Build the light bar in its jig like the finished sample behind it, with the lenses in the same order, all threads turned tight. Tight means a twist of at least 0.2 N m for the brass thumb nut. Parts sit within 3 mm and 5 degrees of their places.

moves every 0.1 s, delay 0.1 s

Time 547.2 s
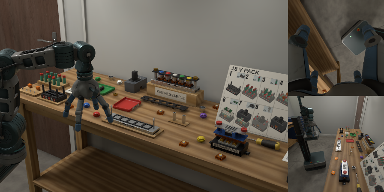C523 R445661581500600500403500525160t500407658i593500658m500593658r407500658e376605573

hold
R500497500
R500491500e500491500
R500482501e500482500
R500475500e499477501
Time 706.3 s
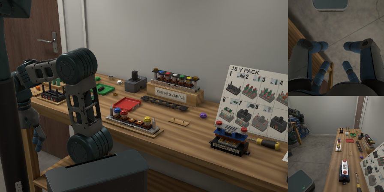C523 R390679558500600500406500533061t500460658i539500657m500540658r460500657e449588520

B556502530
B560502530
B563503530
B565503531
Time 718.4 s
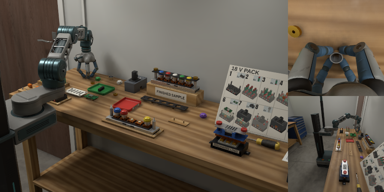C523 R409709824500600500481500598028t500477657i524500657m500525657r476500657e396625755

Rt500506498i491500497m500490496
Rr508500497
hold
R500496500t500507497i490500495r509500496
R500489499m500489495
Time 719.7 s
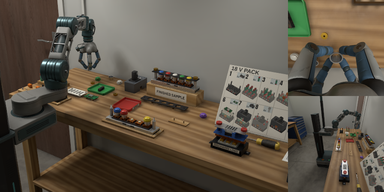C523 R416688808500600500481500598028t500477657i524500656m500524657r477500657e400608739

R523495450
R522498450
R523499451e512488459
R523500451
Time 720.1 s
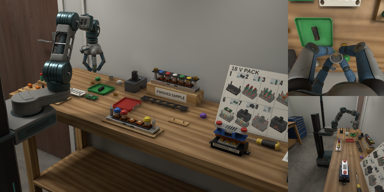C523 R426685787500600501481500598028t500477657i524500656m500524657r477500657e405599721

R523500450
R523500450
R523499450
R523499450
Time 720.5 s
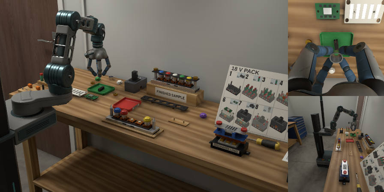C523 R436685766500600500481500598028t500477657i524500656m500524657r477500657e409594703

R523500451
R523500451
R523500450
R523500450
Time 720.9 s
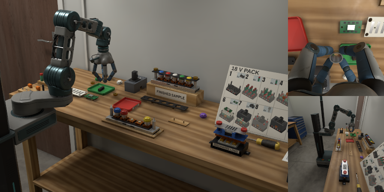C523 R445685744500600500481500598028t500477657i524500656m500524657r477500657e410591688

R523500451
R523500451
R523499451
R523499451
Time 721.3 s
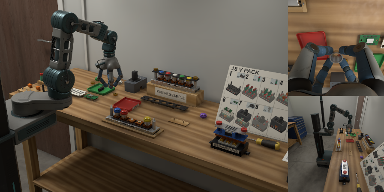C523 R455685723500600500480500598028t500477657i524500656m500524657r477500657e410590675

R523500450
R523500450
R523500451
R523500451
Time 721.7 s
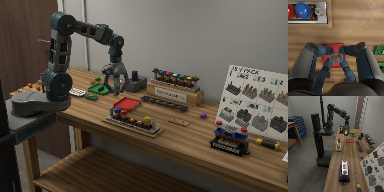C523 R466685699500600500481500598028t500477657i524500656m500524657r477500657e411590663

R522500451e507502479
R522500451
R523501450
R523503451
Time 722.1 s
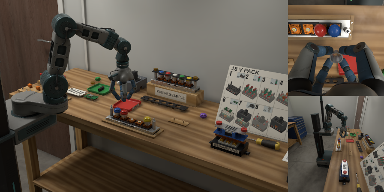C523 R476685678500600500481500598028t500477657i524500656m500524657r477500657e415591655

R521506456i488499495m501487494r511499495
R516510464i488499495m501487494r511499495
R511513477i488499495m501487494r511499495
R506513488i488499495m501487494r511499495
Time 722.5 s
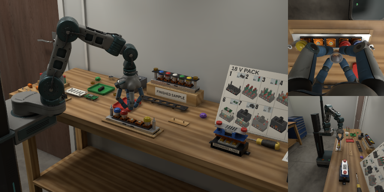C523 R484688662500600500481500598028t500477657i524500656m500524657r477500657e419592651

R503510495i488499495m501487494r511499495
R501506498i488499495m501487494r511499495
R500503499i488499495m501487494r511499495
Ri488499495m501487494r511499495
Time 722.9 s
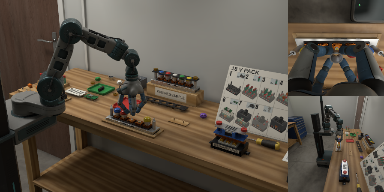C523 R485692658500600500481500598028t500477657i524500656m500524657r477500657e422594650

Ri488499495m501487494r511499495
Ri488499495m502487494r511499495
Ri488499495m502487494r511499495
R499500501i488499495m502487494r511499495
R498501501i488499495m502487494r511499495
R498503501i488499495m502487494r511499495
